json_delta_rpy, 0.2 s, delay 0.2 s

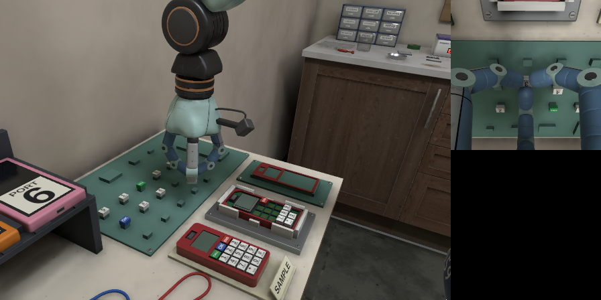R 484 -8 33, 0 0 -100, 55 84 0, 9, tips 0 -12 132, 11 6 133, -11 6 133. Base. Camera 252 431 345, 33 -82 -46, -92 -40 6

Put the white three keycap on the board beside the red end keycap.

{"arm": {"position": {"x": -45.1, "y": -0.4, "z": 0.3}, "rotation": {"roll": 0.0, "pitch": 0.2, "yaw": 0.5}, "grip": 0.00}}
